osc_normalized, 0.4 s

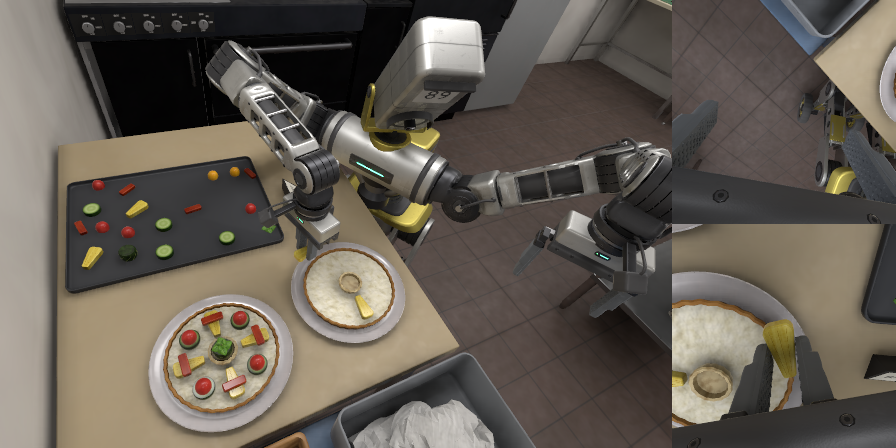R 372 5 76, -1 0 -100, -26 -97 1, 21. L 292 413 235, 0 0 -100, 0 -100 0, 110. Base. Camera 772 235 675, -61 -27 -74, -54 83 14

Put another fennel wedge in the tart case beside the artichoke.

[0.154, 0.385, -0.089, -0.002, 0.000, -0.344, 0.63, 0.000, 0.000, 0.000, 0.000, 0.000, 0.000, -1.00, 0.000, 0.000, 0.000]
